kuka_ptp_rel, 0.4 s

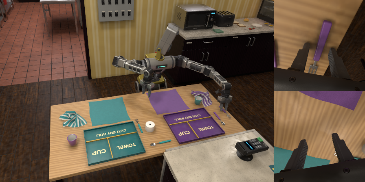R joints 138 49 -125 100 -60 90 -78, 424 -261 152, 0 0 -100, 87 49 0, 50. L joints 86 42 -78 52 80 -81 9, 624 380 15, 26 0 -97, 1 100 0, 38. Torso joints 290. Base. Camera 1708 -798 1178, -77 27 -58, 30 95 4

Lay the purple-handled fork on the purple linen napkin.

R: PTP_REL {A1 0.03, A2 0.00, A3 -0.06, A4 0.00, A5 0.02, A6 -0.03, A7 -0.03}
L: GRIP(29.0)
